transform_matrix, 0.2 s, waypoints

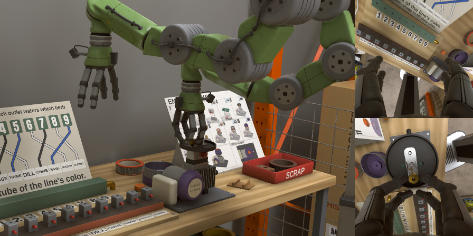R 459 -192 192, 0 0 -100, -89 45 0, 24, tips 18 -20 146, 18 20 147, -18 12 144, -18 -10 144. L 628 51 329, 0 0 -100, 14 -99 0, 126, tips 18 74 147, 18 -74 147, -18 -74 147, -18 74 147. Base. Camera -260 1416 635, 42 -88 -21, -90 -44 5
right matrix: -0.450 -0.893 -0.002 0.459 -0.893 0.450 0.000 -0.192 0.001 0.001 -1.000 0.192; gripper: 0.024; thumb: 0.018 -0.020 0.146; index: 0.018 0.020 0.147; middle: -0.018 0.012 0.144; ring: -0.018 -0.010 0.144
left matrix: 0.990 0.142 0.002 0.628 0.142 -0.990 0.003 0.051 0.003 -0.003 -1.000 0.329; gripper: 0.126; thumb: 0.018 0.074 0.147; index: 0.018 -0.074 0.147; middle: -0.018 -0.074 0.147; ring: -0.018 0.074 0.147
base: 0.000 0.000 0.000

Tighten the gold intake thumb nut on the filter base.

right matrix: 0.074 -0.997 -0.002 0.450 -0.997 -0.074 -0.001 -0.190 0.001 0.002 -1.000 0.192; gripper: 0.020; thumb: 0.018 -0.019 0.146; index: 0.018 0.017 0.147; middle: -0.018 0.014 0.146; ring: -0.018 -0.012 0.146
left matrix: 0.990 0.142 0.003 0.628 0.142 -0.990 0.003 0.051 0.003 -0.003 -1.000 0.329
